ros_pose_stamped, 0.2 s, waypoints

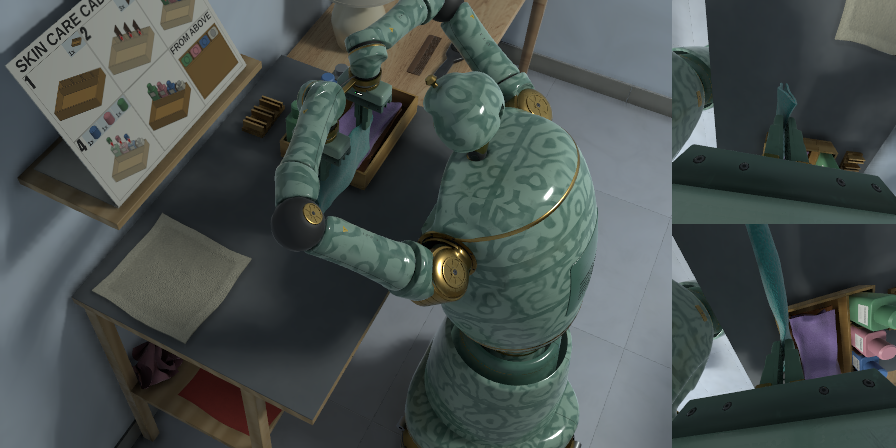R 456 -70 204, 0 0 -100, 100 -5 -1, 5. L 466 105 205, 0 0 -100, 100 -5 0, 5. Base. Camera -75 1078 1481, 28 -54 -79, -88 -47 1
right_pose: {position: {x: 0.4564, y: -0.0696, z: 0.2038}, orientation: {x: -0.725, y: -0.689, z: 0.000, w: 0.003}}
right_gripper: {position: 0.0045}
left_pose: {position: {x: 0.4655, y: 0.1051, z: 0.2045}, orientation: {x: 0.725, y: 0.688, z: 0.001, w: 0.002}}
left_gripper: {position: 0.0047}
base: {forward: 0.0000, left: 0.0000, turn_left: 0.000}

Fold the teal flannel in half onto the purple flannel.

right_pose: {position: {x: 0.4712, y: -0.0999, z: 0.2041}, orientation: {x: -0.716, y: -0.698, z: 0.001, w: 0.002}}
right_gripper: {position: 0.0000}
left_pose: {position: {x: 0.4764, y: 0.0740, z: 0.2053}, orientation: {x: 0.714, y: 0.700, z: 0.001, w: 0.004}}
left_gripper: {position: 0.0000}
base: {forward: -0.0001, left: 0.0000, turn_left: 0.000}
